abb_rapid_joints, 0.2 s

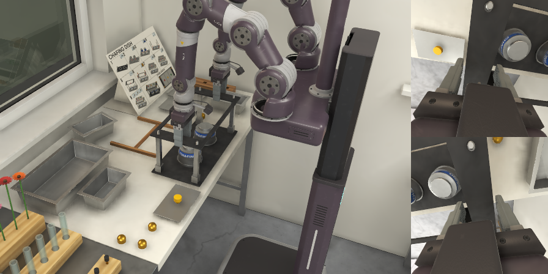R joints -1 21 48 99 -1 12 2, 369 -186 960, 0 0 -100, 1 -100 0, 60. L joints -2 37 20 118 -1 4 3, 365 177 960, 0 0 -100, 1 -100 0, 59. Torso joints 846. Base. Camera -204 1395 1861, 31 -77 -55, -92 -39 4
T_ROB_R: MoveAbsJ [-0.8,20.8,48.5,98.7,-1.3,12.2,1.8], vmax, fine, tool0;
T_ROB_R: g_MoveTo 59.5;
T_ROB_L: MoveAbsJ [-2.3,37.2,20.4,118.3,-0.6,3.8,3.2], vmax, fine, tool0;
T_ROB_L: g_MoveTo 59.5;
Set_torso [846.1];
Set_base [0.0,0.0,0.0];

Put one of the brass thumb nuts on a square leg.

T_ROB_R: MoveAbsJ [-0.8,19.7,48.2,99.5,-1.3,12.8,1.8], vmax, fine, tool0;
T_ROB_L: MoveAbsJ [-2.3,35.9,20.1,119.1,-0.5,4.5,3.1], vmax, fine, tool0;
Set_base [-0.1,0.0,0.0];
